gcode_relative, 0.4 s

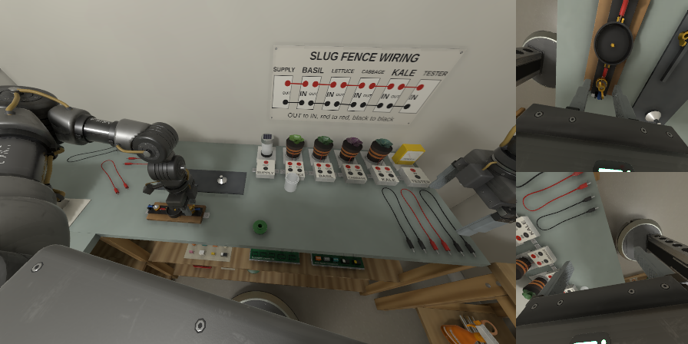R 428 -354 271, 0 0 -100, -100 -7 0, 110. L 376 336 60, 0 0 -100, 98 21 0, 40. Base. Camera 126 19 612, 64 16 -75, 24 -97 0

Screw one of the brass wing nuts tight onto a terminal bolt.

T2 G91 G1 X-0.2 Y0.1 Z-0.4 A0.0 B0.0 C-34.4 S0.4
